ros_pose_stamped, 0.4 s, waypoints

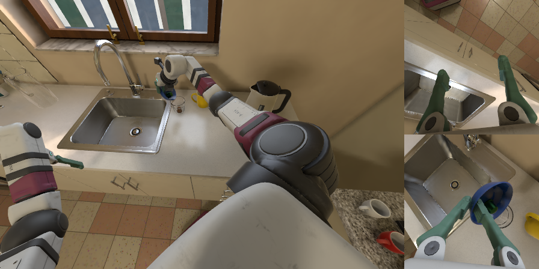R 685 -282 189, 61 14 -78, -16 -94 -30, 5. L 562 212 139, 0 0 -100, 0 100 0, 100. Camera 106 -48 622, 44 -39 -81, -66 -75 0
right_pose: {position: {x: 0.6854, y: -0.2822, z: 0.1885}, orientation: {x: -0.935, y: 0.127, z: -0.308, w: 0.118}}
right_gripper: {position: 0.0045}
left_pose: {position: {x: 0.5622, y: 0.2117, z: 0.1385}, orientation: {x: 0.000, y: 1.000, z: 0.001, w: 0.000}}
left_gripper: {position: 0.1000}

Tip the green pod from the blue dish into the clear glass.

right_pose: {position: {x: 0.7136, y: -0.2843, z: 0.1894}, orientation: {x: -0.915, y: 0.220, z: -0.307, w: 0.140}}
right_gripper: {position: 0.0000}
left_pose: {position: {x: 0.5617, y: 0.2118, z: 0.1387}, orientation: {x: 0.000, y: 1.000, z: 0.000, w: 0.000}}
